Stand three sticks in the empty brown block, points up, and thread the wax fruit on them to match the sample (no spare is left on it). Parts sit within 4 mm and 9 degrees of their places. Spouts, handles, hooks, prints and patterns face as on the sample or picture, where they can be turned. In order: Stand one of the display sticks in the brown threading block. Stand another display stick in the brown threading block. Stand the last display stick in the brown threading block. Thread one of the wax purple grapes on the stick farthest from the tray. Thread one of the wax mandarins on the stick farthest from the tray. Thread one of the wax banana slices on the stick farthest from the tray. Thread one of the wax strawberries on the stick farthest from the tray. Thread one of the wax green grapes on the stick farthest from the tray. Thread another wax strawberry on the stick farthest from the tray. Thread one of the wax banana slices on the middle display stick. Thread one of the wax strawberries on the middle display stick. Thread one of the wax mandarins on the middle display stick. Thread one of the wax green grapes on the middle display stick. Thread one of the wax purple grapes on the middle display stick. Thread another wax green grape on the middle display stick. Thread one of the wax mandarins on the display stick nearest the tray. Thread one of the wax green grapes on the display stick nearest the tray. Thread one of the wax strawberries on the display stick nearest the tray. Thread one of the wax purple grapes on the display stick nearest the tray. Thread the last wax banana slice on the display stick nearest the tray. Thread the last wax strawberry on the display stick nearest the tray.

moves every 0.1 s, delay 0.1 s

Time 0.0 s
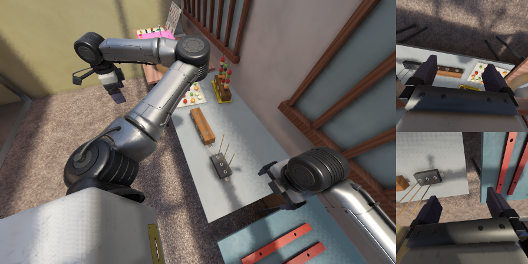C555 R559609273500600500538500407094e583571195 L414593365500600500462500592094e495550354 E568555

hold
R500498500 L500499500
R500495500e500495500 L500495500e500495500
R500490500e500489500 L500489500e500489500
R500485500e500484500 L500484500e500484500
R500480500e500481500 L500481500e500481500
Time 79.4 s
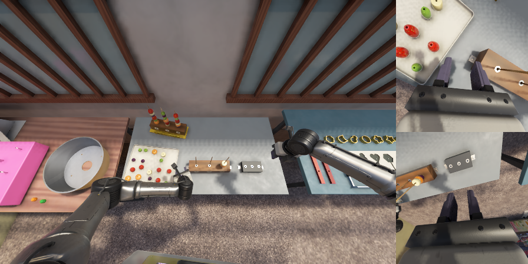C563 R598656300500600500600500493024e646582240 L474709287475578558592500540042e413643253 E506564

L451510510500490500500
L459510508500492501500
L473510506500494501500
L486510503
L495508501500499500500
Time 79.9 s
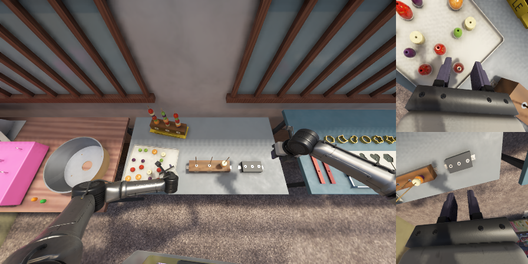C563 R598656300500600500600500493024e646582240 L453715291466578553585500553042e400639249 E506564

L498505500
L500503500
hold
hold
hold
L500506502
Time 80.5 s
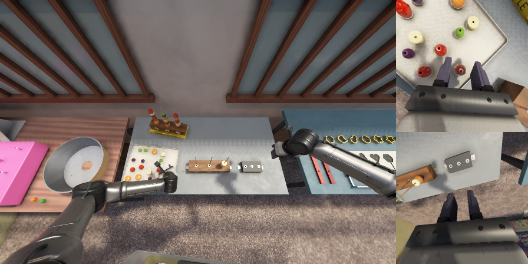C563 R598656300500600500600500493024e646582240 L452717291466578553584500554042e400639248 E506564

L501513503
L501519502
L501522501
L500519500
L500512500
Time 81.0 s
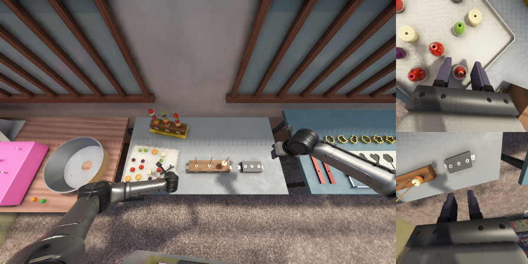C563 R598656300500600500600500493024e646582240 L452725292466578553584500554042e404642248 E506564

L500505500
L500502500
hold
L500500500500500500487
hold
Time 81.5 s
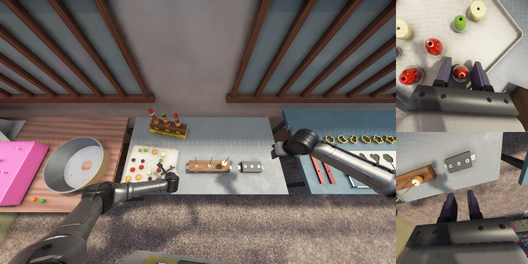C563 R598656300500600500600500493024e646582240 L452728292466578553584500554042e406643247 E506564

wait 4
L500500500500500500496
hold
hold
L500490500
L501479500
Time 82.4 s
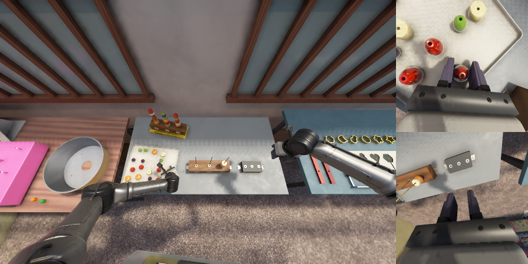C563 R598656300500600500600500493024e646582240 L452728292466578553584500554032e406643247 E506564

L505468499e487490507
L512460497500502500500
L526461494500505500500
L537466490500508500500
L545470487500509500500
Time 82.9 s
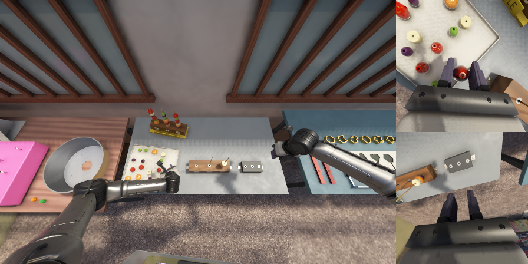C563 R598656300500600500600500493024e646582240 L458711291468578554586500551032e401639250 E506564

L545471488500509500500
L545471489500509500500
L545471490500509500500
L546471491500509500500
L546471494500509500500
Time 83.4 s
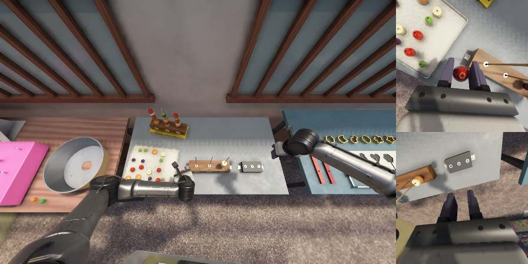C563 R598656300500600500600500493024e646582240 L483694285478578559594500535032e413642255 E506564

L547471497500510500500
L547471499500510500500
L546470502500509500500
L546470504500509500500
L546471506500509499500
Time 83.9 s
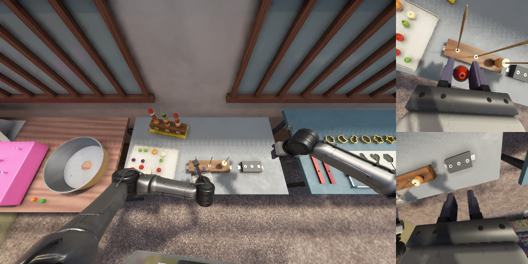C563 R598656300500600500600500493024e646582240 L508678284488578562598500518032e432642263 E506564

L546471508500509499500
L545471509500509500500
L544471509500509500500
L538475507500508500500
L530481506500506500500
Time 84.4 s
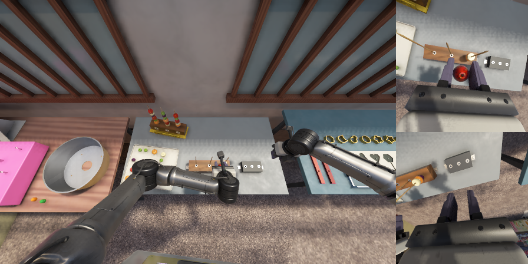C563 R598656300500600500600500493024e646582240 L533662289499578563600500501032e453637272 E506564

L519491504500504499500
L510499502500502499500
L503502500
L501502500
L500502500
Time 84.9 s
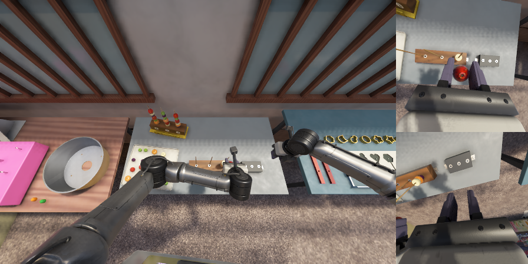C563 R598656300500600500600500493024e646582240 L542658291504578563600500494032e461633274 E506564

hold
hold
hold
L500500508
L501500516
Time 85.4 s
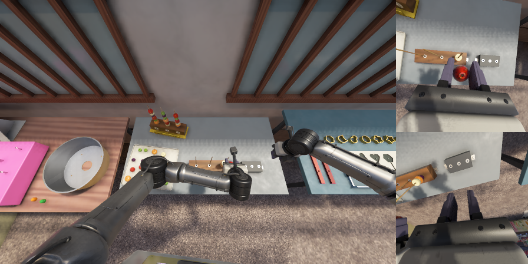C563 R598656300500600500600500493024e646582240 L542658291504578563600500494032e460633274 E506564

L502500522
L502501523
L501502517
L500503510
L500504504
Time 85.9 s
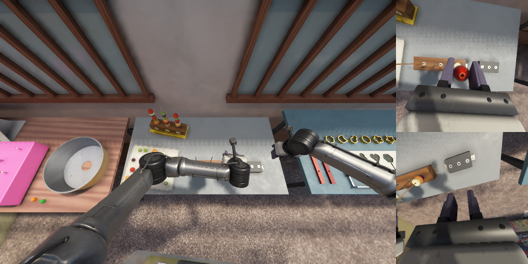C563 R598656300500600500600500493024e646582240 L543659302504578563600500495032e460631276 E506564

L501506501
L501512500
L500519500
L500530500
L500538499
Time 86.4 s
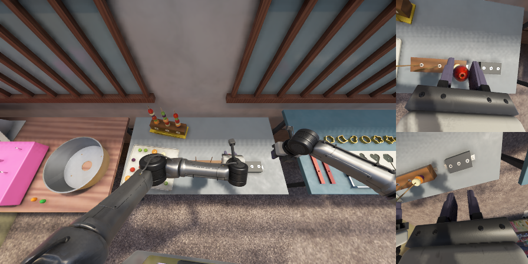C563 R598656300500600500600500493024e646582240 L543666303504578563600500495032e460632275 E506564

L500543499
L500544499
L500542499
L500538499
L500528500
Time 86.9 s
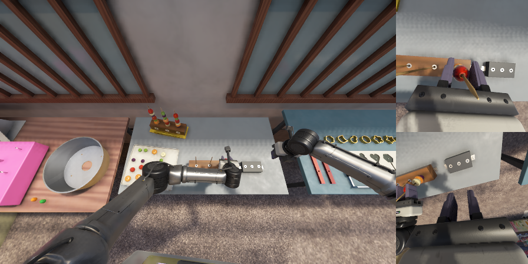C563 R598656300500600500600500493024e646582240 L543689302503578563600500495032e461637269 E506564

L500516500
L500507500
hold
hold
hold
L499500500500500500511
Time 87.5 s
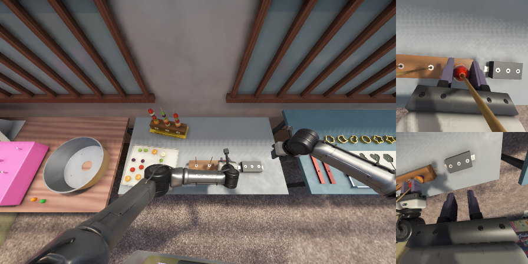C563 R598656300500600500600500493024e646582240 L543696302504578563600500494032e463639266 E506564

hold
L500500500
hold
hold
hold
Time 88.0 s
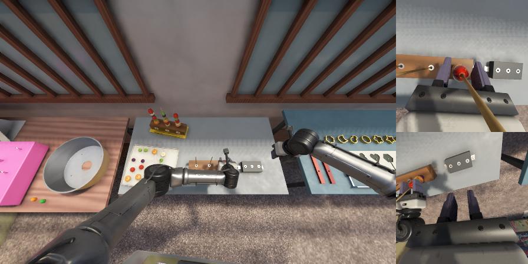C563 R598656300500600500600500493024e646582240 L543696302504578563600500494043e462639266 E506564

L500499496
L499498488
L497498476
L494497465
L487498464500500500492
L475502473
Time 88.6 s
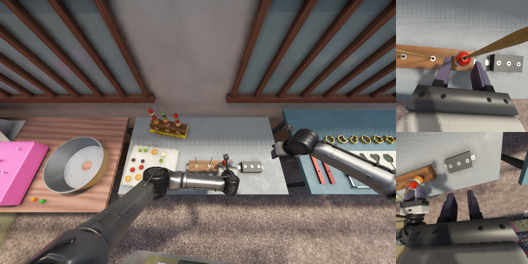C563 R598656300500600500600500493024e646582240 L542694293504578563600500494043e460642263 E506564

L463506484
L455509491
L451511495
L450512496
L450511497e455495500
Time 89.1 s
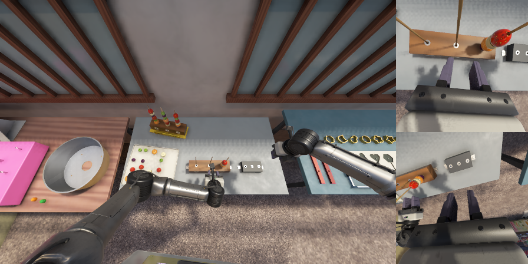C563 R598656300500600500600500493024e646582240 L522698283504578563600499494035e441645260 E506564

L451511496
L450511496
L450511495
L450511495
L451511495
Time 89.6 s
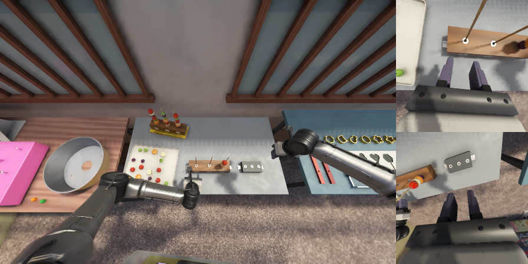C563 R598656300500600500600500493024e646582240 L495704280504578563600499494035e416642258 E506564

L451511494
L451511494
L451511493e465484491
L451511493
L457510494
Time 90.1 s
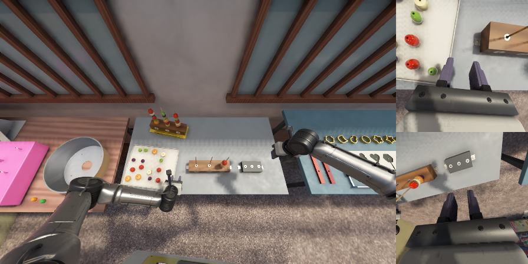C563 R598656300500600500600500493024e646582240 L468710275504578563600499494035e395634251 E506564

L466511494
L478511496
L489510498
L496508500
L500505500
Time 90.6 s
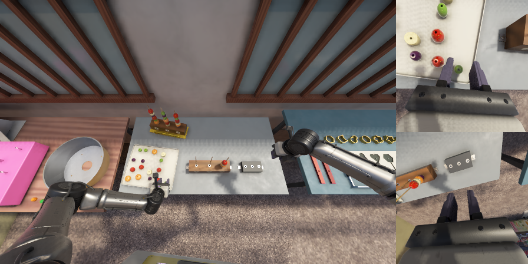C563 R598656300500600500600500493024e646582240 L452715272504578563600500494035e386629246 E506564

L500502500
L500501500
hold
hold
L500506502
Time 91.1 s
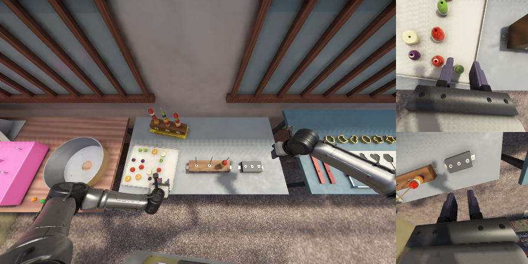C563 R598656300500600500600500493024e646582240 L452717272504578563600500494035e386630246 E506564

L500514503
L500520502
L500522501
L500518500
L500512500
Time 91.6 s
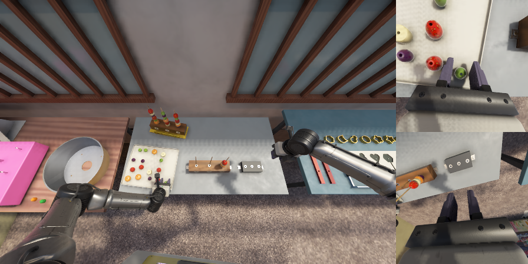C563 R598656300500600500600500493024e646582240 L452726274504578563600500494035e390633246 E506564

hold
hold
L500500500500500501486
hold
L500500500
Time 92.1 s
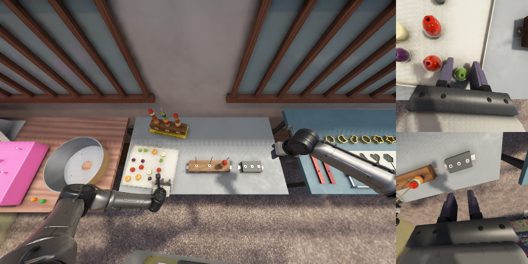C563 R598656300500600500600500493024e646582240 L452728274503578563600500494035e392635245 E506564

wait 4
L500500500500500500495
hold
hold
L500490500
L501479500e491490506
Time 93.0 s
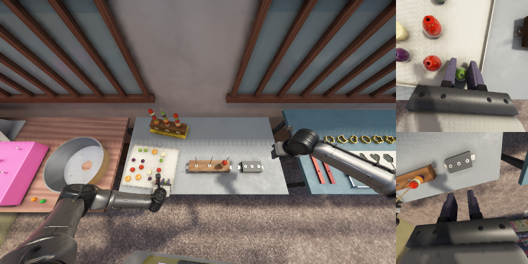C563 R598656300500600500600500493024e646582240 L452727273503578563600500494025e392635245 E506564

L505467502
L514460503
L527461505
L539466506
L546470508
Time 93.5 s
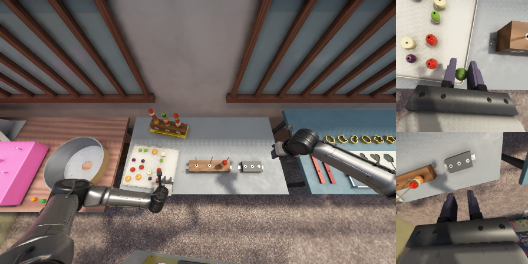C563 R598656300500600500600500493024e646582240 L460709275503578563600500494025e388630249 E506564

L547471508
L547471508e532509519
L546471508
L547471508
L546471507
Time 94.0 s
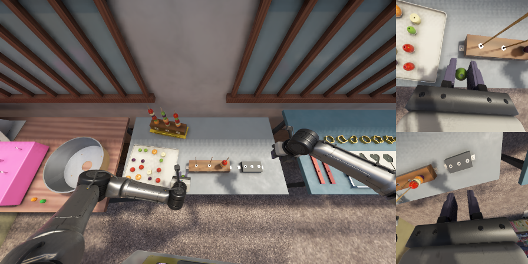C563 R598656300500600500600500493024e646582240 L485693280503578563600500494025e403635259 E506564

L546471507
L546471508
L546471508
L546471508
L545471507
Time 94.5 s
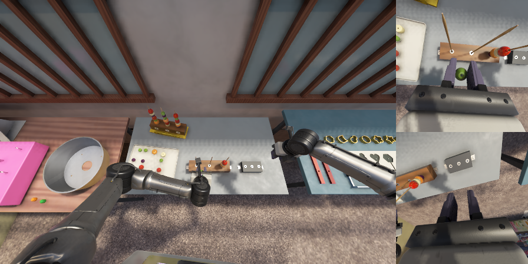C563 R598656300500600500600500493024e646582240 L510677285503578563600501494025e426638267 E506564

L546470508
L546471507
L544472507
L538476506
L531481505
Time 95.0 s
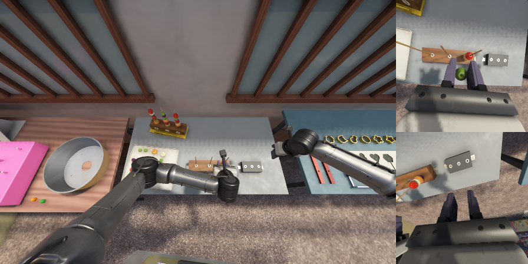C563 R598656300500600500600500493024e646582240 L534661290503578563600501495025e451635273 E506564

L520490504
L510498502
L504502501
L501503500
hold
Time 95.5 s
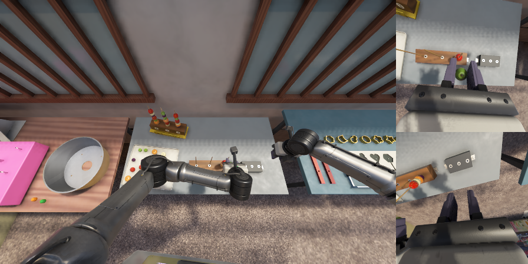C563 R598656300500600500600500493024e646582240 L542658291503578563600501494025e461633274 E506564

hold
hold
L501500508
L501500516
L501500523
L501501523
